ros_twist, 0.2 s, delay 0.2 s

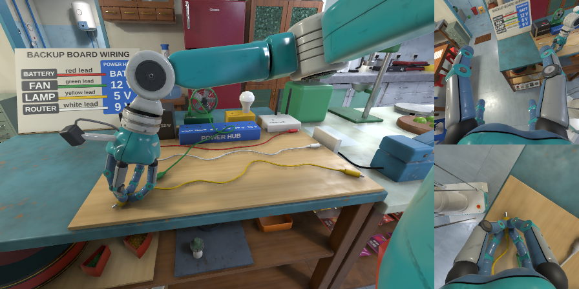R 439 -117 30, 4 38 -92, 66 -70 -26, 6, tips 0 -7 122, 8 0 123, 0 13 122, -13 0 122. L 340 368 430, 72 -48 -50, -29 -86 42, 126, tips 0 73 123, 73 0 123, 0 -73 123, -73 0 123. Base. Head -44 28. Camera 141 -63 266, 64 -61 -47, -69 -72 0

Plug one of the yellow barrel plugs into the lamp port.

right_twist: {linear: {x: 0.000, y: 0.000, z: 0.000}, angular: {x: 0.00, y: 0.00, z: 0.00}}
right_gripper: {position: 0.000}
right_thumb: {thumb_x: 0.000, thumb_y: 0.000, thumb_z: 0.000}
right_index: {index_x: 0.000, index_y: 0.000, index_z: 0.000}
right_middle: {middle_x: 0.000, middle_y: 0.000, middle_z: 0.000}
right_ring: {ring_x: 0.000, ring_y: 0.000, ring_z: 0.000}
left_twist: {linear: {x: 0.000, y: 0.000, z: 0.000}, angular: {x: 0.00, y: 0.00, z: 0.00}}
left_gripper: {position: 0.126}
left_thumb: {thumb_x: 0.000, thumb_y: 0.000, thumb_z: 0.000}
left_index: {index_x: 0.000, index_y: 0.000, index_z: 0.000}
left_middle: {middle_x: 0.000, middle_y: 0.000, middle_z: 0.000}
left_ring: {ring_x: 0.000, ring_y: 0.000, ring_z: 0.000}
cmd_vel: {linear: {x: 0.000, y: 0.000}, angular: {z: 0.00}}
head: {pan: 0.00, tilt: 0.00}
